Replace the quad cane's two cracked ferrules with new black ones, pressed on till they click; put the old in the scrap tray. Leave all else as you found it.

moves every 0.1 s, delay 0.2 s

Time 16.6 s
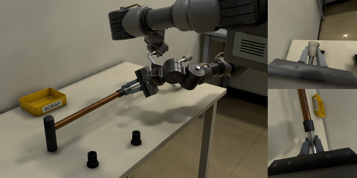C525 R487637542415547523460414531018e601614563 L524622618506568573568551447026e490563512

L513500515
L515500518
L517500521e517497520
L513502519
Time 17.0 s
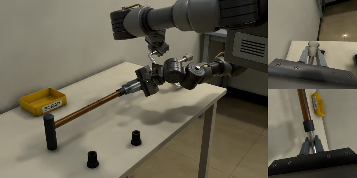C525 R488637544415548524460414531018e602614564 L525622619507568573568551447026e491563514

L507499511
L505498506
L503499503
hold
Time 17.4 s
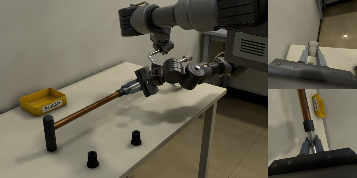C525 R487637542415548523460414531018e601614563 L531623627506568573568551447026e497562521

hold
hold
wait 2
L506487496
L510474491500500501500
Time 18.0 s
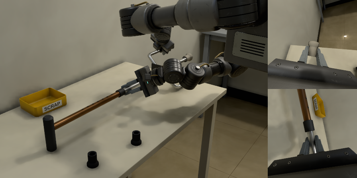C525 R487637542415548523460414531018e601614563 L531623627506568573568551447026e498562521

L500463479498501507500
L484462467496502513500
L465467460494502518500e474459483
L453478458493502519500e477461480
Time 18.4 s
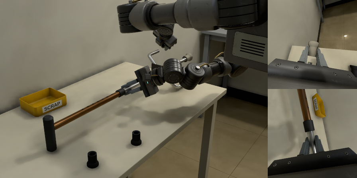C525 R487637542415548523460414531018e601614563 L533614623504568573567552447026e495558521

L444490460492503520500
L440499463491503519500
L439506465490503519500
L440509467490503518500
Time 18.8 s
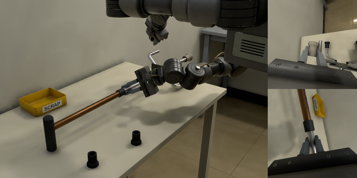C525 R487637542415548523460414531018e601614563 L516605608489573567550563440026e485543513

L440511467490503517500e485489477
L441511467490502515500
L441511466490502515500
L441513466489503515500
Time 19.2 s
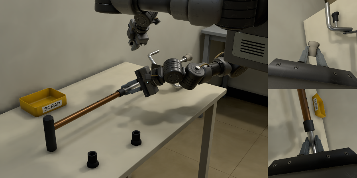C525 R487637542415548523460414531018e601614563 L492608595473576559531565430026e479539503

L441513466488503514500
L443513466488503513500e491496482
L443513465487503512500e493496483
L443512465487503512500e493498485
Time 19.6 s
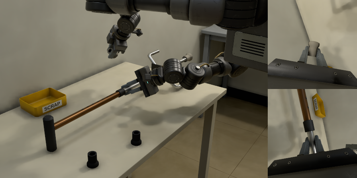C525 R487637542415548523460414531018e601614563 L468613582459577549515558420026e474538494

L444513463487502511500e495500485
L445514462486502511500
L445512462486503510500
L445512461485503510500
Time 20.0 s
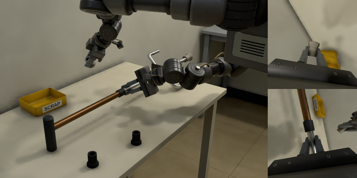C525 R487637542415548523460414531018e601614563 L444618568448577537503544410026e471537487

L446512460485502509500
L448512459485502508500e499505496
L448511459485502508500e499508497
L450510460485502507500e500515497
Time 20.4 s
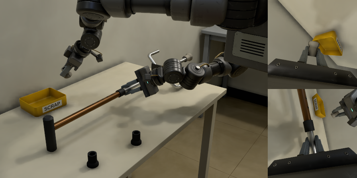C525 R487637542415548523460414531018e601614563 L422624553439576523495525403026e470539483

L460514467487502506500e501516501
L472516476491501504500e502516503
L486516487495501502500e503514506
L496514496e503511505
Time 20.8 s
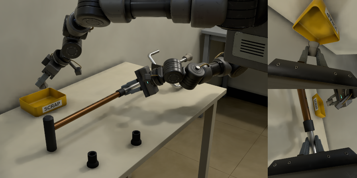C525 R487637542415548523460414531018e601614563 L402629537432573510490505401026e469544482

L501508500e502505504
Le500504500
hold
hold
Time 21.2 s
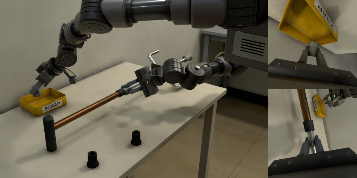C525 R487637542415548523460414531018e601614563 L398635534431572507489500401026e471548484

hold
hold
hold
hold
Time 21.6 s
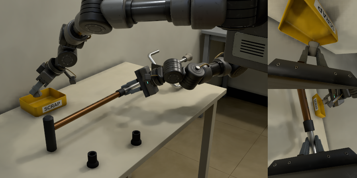C525 R487637542415548523460414531018e601614563 L398635534431572507489500401026e470548484

L501498500
hold
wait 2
L500509500
L501519500e503519501
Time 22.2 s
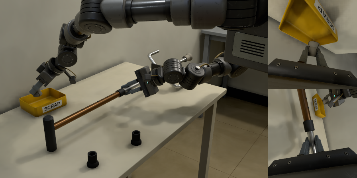C525 R487637542415548523460414531018e601614563 L398634534431572507489500401026e470548484

L501526499500500501500
L501527499
L501521500
L502515500500500500512
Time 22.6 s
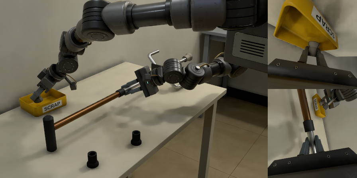C525 R487637542415548523460414531018e601614563 L398642534431572507489500401026e471554484

L501507499
hold
hold
hold
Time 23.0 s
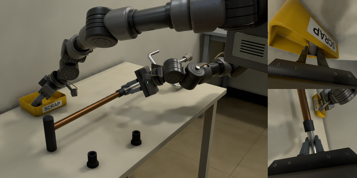C525 R487637542415548523460414531018e601614563 L398647534431572507490500401037e473559486

hold
L500485500
L500473500
L500475500e493489487
Le497505487
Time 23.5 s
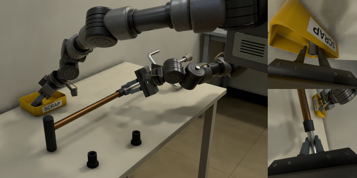C525 R487637542415548523460414531018e601614563 L398646534431572507489500401038e473558486

Le499514487
Le500515488
Le501517487
Le502518487
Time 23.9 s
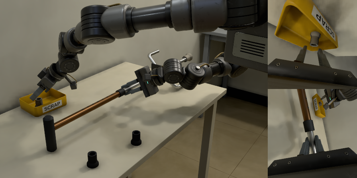C525 R487637542415548523460414531018e601614563 L398640534431572507489500401038e471557481

Le502517489
Le502516489
Le503518490
Le504518492
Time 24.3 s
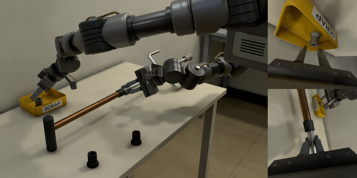C525 R487637542415548523460414531018e601614563 L398640534431572507490500401038e471564476

Le505518491
Le506519492
L501499499500500500512e506518492
L509486492503498497500e502511480
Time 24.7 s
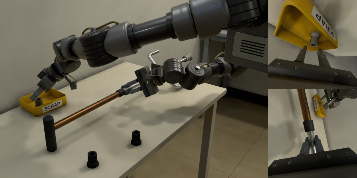C525 R487637542415548522460414531018e601614563 L398640534431572507490500401038e473571472

L521471482506497493500
L531465468509497491500
L539471459509498490500
L543480453507502493500
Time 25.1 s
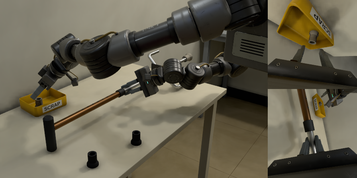C525 R487637542415548522460414531018e601614563 L402635531434575508492504400050e473575464

L544487453505505497500
L545493451502508503500
L545496451500509508500
L544498450497508512500
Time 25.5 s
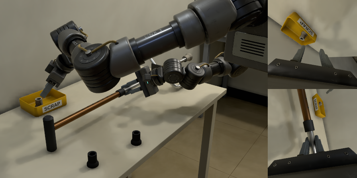C525 R487637542415548522460414531018e601614563 L417626514441579518491515402050e474575440

L543500448495505514500
L540503448493501513500
L537504447492497511500
L534505449493493509500
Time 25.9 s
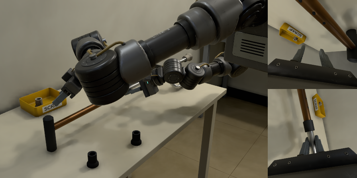C525 R487637542415548523460414531018e601614563 L434624494431569522479510403050e480569413

L533507449494491507500
L533509450495489504500
L536513449497486502500
L539516450499485501500
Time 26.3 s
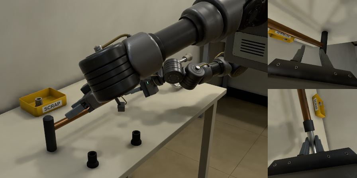C525 R487637542415548523460414531018e601614563 L448626473421561510486498401050e485561401

L539517456502485499500
L535516465503487498500
L527514474503490498500
L518510483503493499500
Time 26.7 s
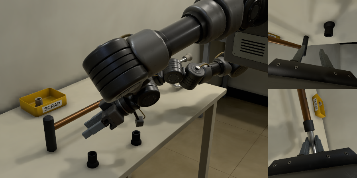C525 R487637542415548523460414531018e601614563 L462631453420560494505496400050e488558395

L509505491
L503502497
hold
hold
